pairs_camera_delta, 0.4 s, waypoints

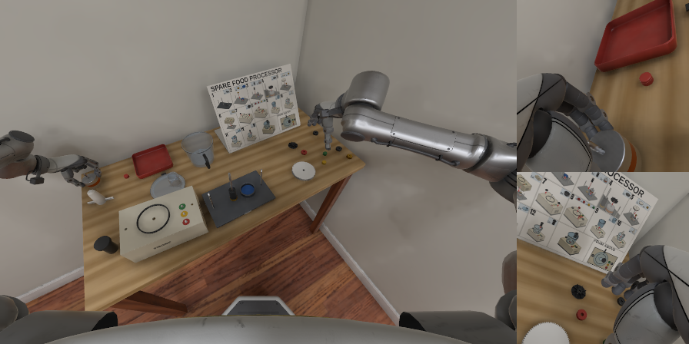R 202 -128 663, 0 62 79, -20 -77 61, 104, tips 9 -10 133, 25 112 135, 6 113 135, -11 113 131. L -682 26 800, 0 61 80, -46 71 -54, 44, tips 13 -19 134, 26 -79 135, 7 -80 135, -11 -43 65. Base. Head 0 52. Camera 685, 0 -62 -79

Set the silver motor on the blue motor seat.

R: position x=+0 y=+0 z=+0 thumb thumb_x=+0 thumb_y=+0 thumb_z=+0 index index_x=+0 index_y=+0 index_z=+0 middle middle_x=+0 middle_y=+0 middle_z=+0 ring ring_x=+0 ring_y=+0 ring_z=+0 | L: position x=+17 y=-22 z=-28 rotation rx=-0.1 ry=-0.4 rz=-0.7 grip=-15 thumb thumb_x=+2 thumb_y=-25 thumb_z=-5 index index_x=-2 index_y=+12 index_z=-2 middle middle_x=+0 middle_y=+13 middle_z=-4 ring ring_x=+0 ring_y=-2 ring_z=-4 | base forward=+0 left=+0 turn_left=+0.0
